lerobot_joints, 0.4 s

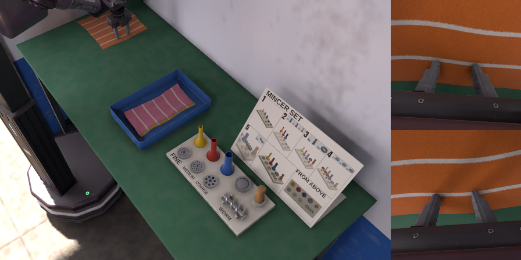R joints 47 -7 -52 25 -53 -49 16, 531 -1 15, 0 0 -100, 96 -29 0, 49. L joints 64 1 -134 16 -47 29 21, 596 205 14, 0 0 -100, -96 28 0, 49. Torso joints 913. Base. Camera -481 -1227 1267, 48 36 -80, 60 -80 -1
{"right_j1.pos": 47.2, "right_j2.pos": -7.2, "right_j3.pos": -52.1, "right_j4.pos": 25.0, "right_j5.pos": -52.9, "right_j6.pos": -49.0, "right_j7.pos": 15.9, "right_grip.pos": 45, "left_j1.pos": 64.2, "left_j2.pos": 0.9, "left_j3.pos": -134.0, "left_j4.pos": 16.3, "left_j5.pos": -46.9, "left_j6.pos": 28.7, "left_j7.pos": 21.1, "left_grip.pos": 45, "t1.pos": 913.3, "forward.pos": 0.0, "left.pos": 0.0, "turn_left.pos": 0.0}

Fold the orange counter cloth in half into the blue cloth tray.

{"right_j1.pos": 47.3, "right_j2.pos": -7.4, "right_j3.pos": -52.0, "right_j4.pos": 24.3, "right_j5.pos": -52.5, "right_j6.pos": -48.7, "right_j7.pos": 15.4, "right_grip.pos": 45, "left_j1.pos": 63.1, "left_j2.pos": -0.4, "left_j3.pos": -137.1, "left_j4.pos": 13.8, "left_j5.pos": -45.4, "left_j6.pos": 31.6, "left_j7.pos": 22.9, "left_grip.pos": 45, "t1.pos": 913.2, "forward.pos": 0.0, "left.pos": 0.0, "turn_left.pos": 0.0}
